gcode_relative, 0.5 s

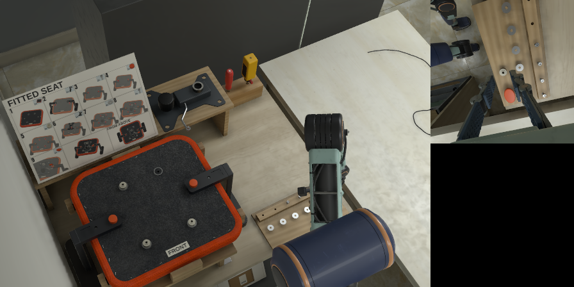R 311 -226 106, -1 1 -100, 100 0 -1, 36. Base. Camera -265 526 1865, 46 -27 -84, -47 -88 3

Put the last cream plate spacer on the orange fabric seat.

G91 G1 X-2.4 Y-6.5 Z-34.6
